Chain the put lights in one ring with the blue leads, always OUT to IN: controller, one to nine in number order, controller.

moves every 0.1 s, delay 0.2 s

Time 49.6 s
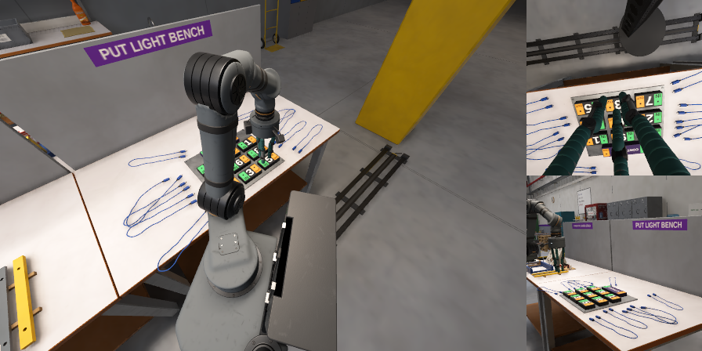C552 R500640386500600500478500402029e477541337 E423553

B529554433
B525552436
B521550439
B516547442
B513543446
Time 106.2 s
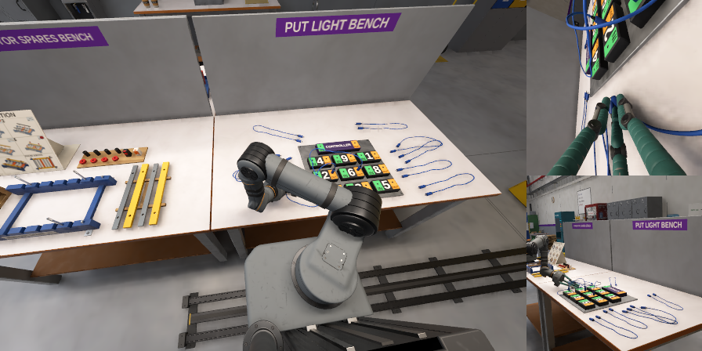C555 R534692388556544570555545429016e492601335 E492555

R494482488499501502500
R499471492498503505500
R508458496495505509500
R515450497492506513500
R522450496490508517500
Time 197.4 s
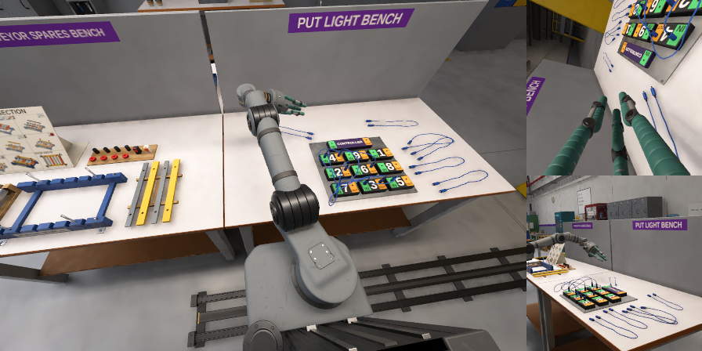C555 R545640451585543530508545411029e497597374 E492555

R500519500e500521500
R500513500e500516499
Re500507500
hold
hold
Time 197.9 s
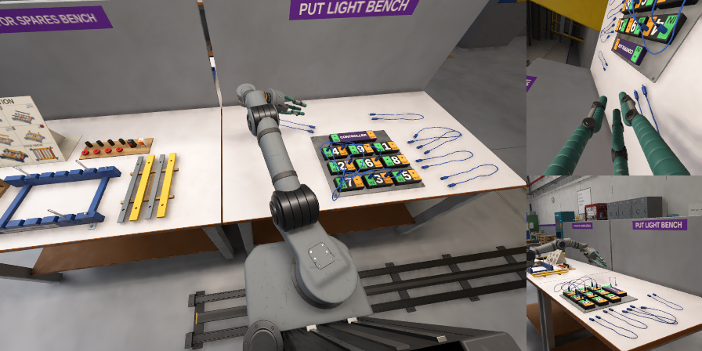C555 R545639451585543530508545411029e497594374 E492555

hold
hold
R500507500
R500515500
R500529501
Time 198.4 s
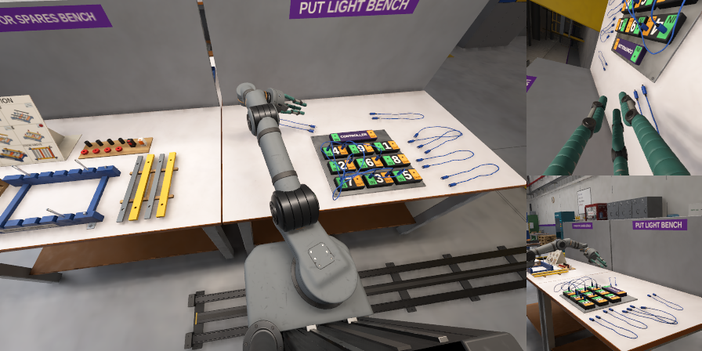C555 R545639451585543530508545411029e497595374 E492555

R500541501
R501547500500500501500
R500544501
R499533501
R500521501
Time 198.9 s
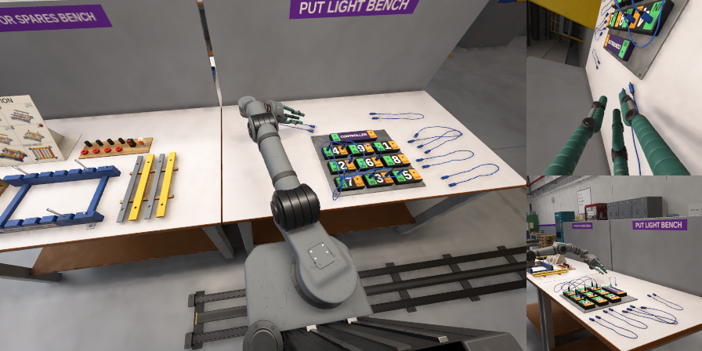C555 R546658451585543529508545411029e498609376 E492555

R500509501
hold
hold
R500500500
hold
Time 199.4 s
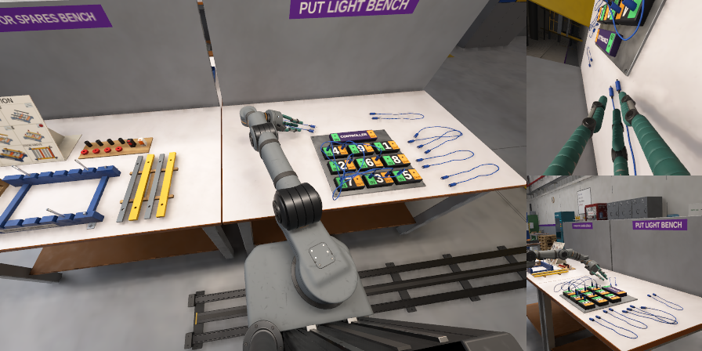C555 R545666452585543530508545411029e498615376 E492555

hold
R506502501
R514504502
R527507504
R534510505
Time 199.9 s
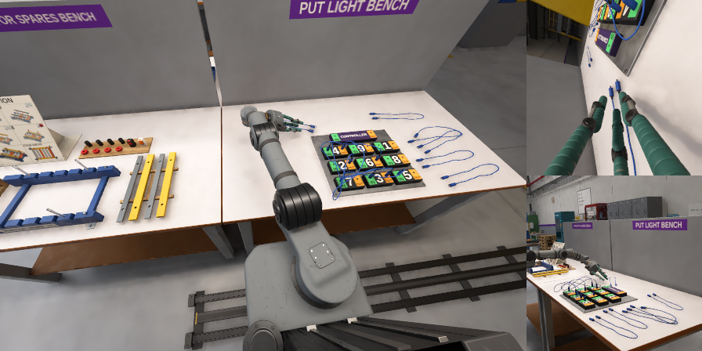C555 R548667452585543529508545411029e500614377 E492555

R534512505
R525512505
R515511504
R508509502
R504507501499500501500
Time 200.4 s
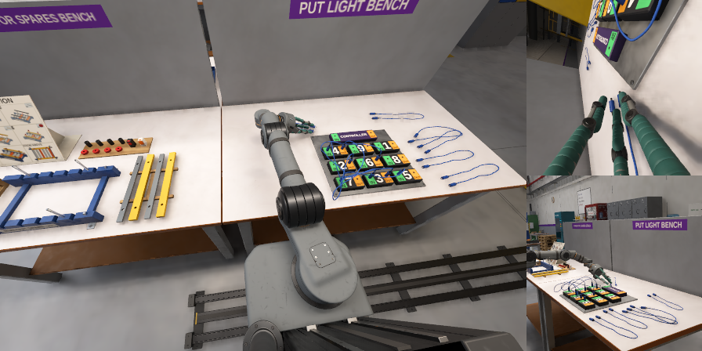C555 R563672454585543529508545411029e509617379 E492555

R503504501
hold
hold
hold
R501503501501500499478
R501504501
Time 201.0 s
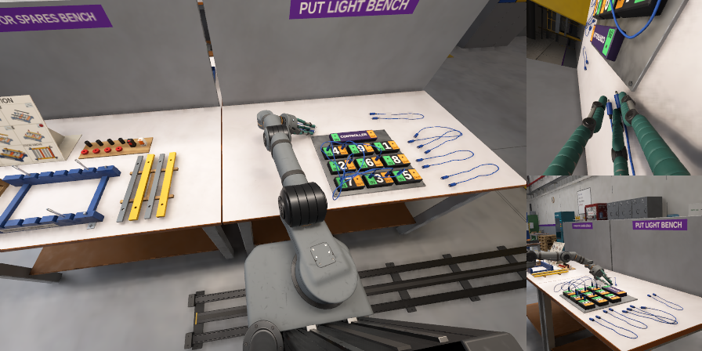C555 R564674455585544529507545411029e510619379 E492555

hold
hold
hold
hold
R500500500500499500510
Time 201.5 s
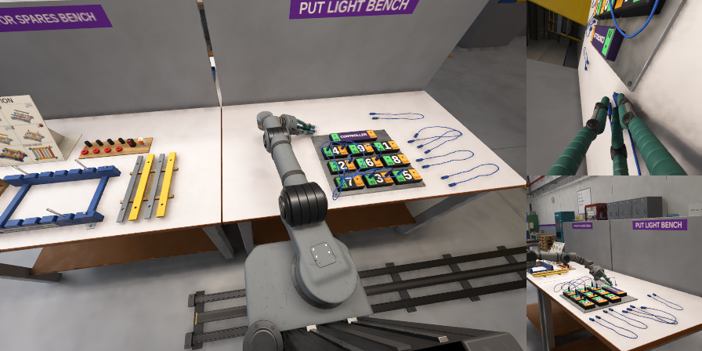C555 R564675455585543529508545411019e510621379 E492555

R500499500
R500498500500500500500
hold
hold
hold
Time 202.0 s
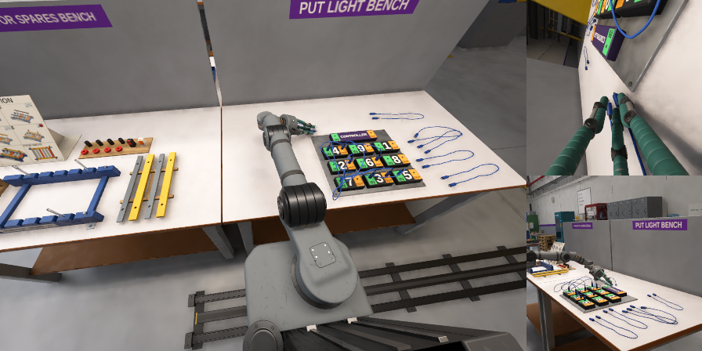C555 R564674455585543530508545411029e510619379 E492555

R497498499
R493494498
R484488497
R477485495
R468485495
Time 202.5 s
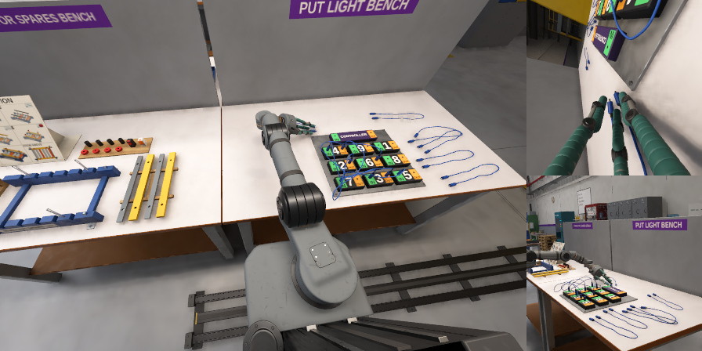C555 R561672454585543530508545411029e507615379 E492555

R465488494500500501500
R471492496
R482495497
R492499499
hold
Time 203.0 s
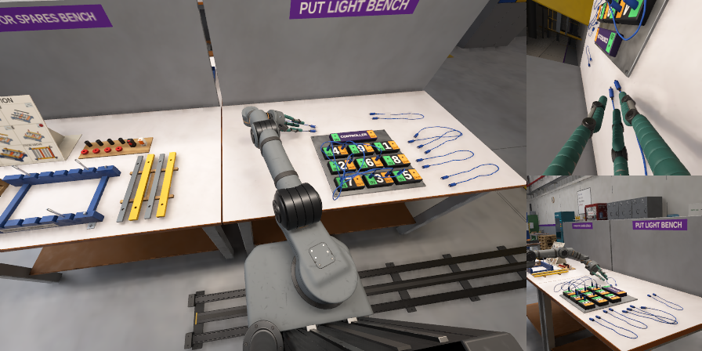C555 R546666452585544530508545411029e498612376 E492555

hold
hold
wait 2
R507501501500499500500
R516503502500498500500
R530506503500497500500
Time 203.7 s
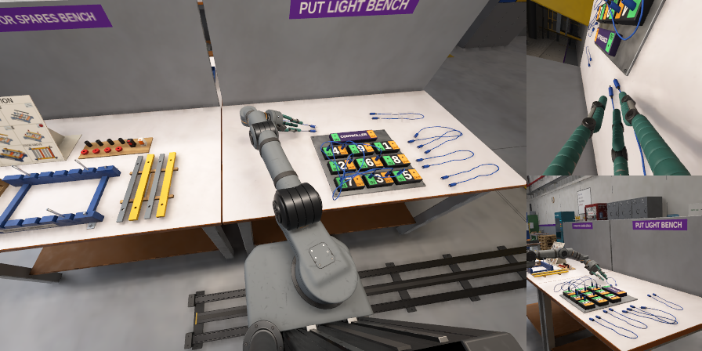C555 R546666452585544530508545411029e498612376 E492555

R538510505500496500500e520487502
R537512505500496500500
R528512504500497500500
R518511504500498500500
R511510503
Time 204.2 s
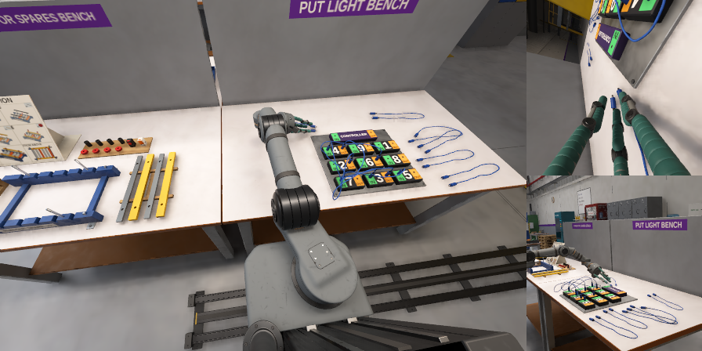C555 R562670454583544535514545412029e508607378 E492555

R504506503
R502503501
hold
R501501500
hold
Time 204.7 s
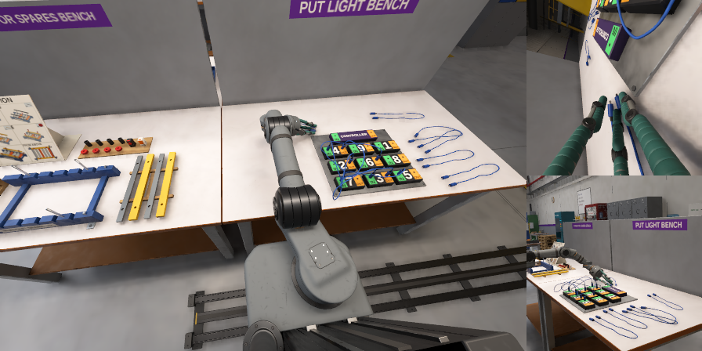C555 R567674455583544536514545412029e510609379 E492555

hold
R501503500500500500478
hold
R500504501
hold
R500502500
hold
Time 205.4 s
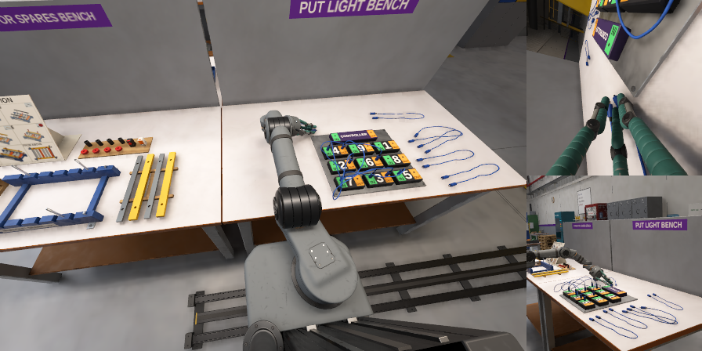C555 R567674455583543536514545412018e510610379 E492555

hold
R500497500499500501500
R501492499499500502500
R503482499501503507500
R505475496503508513500
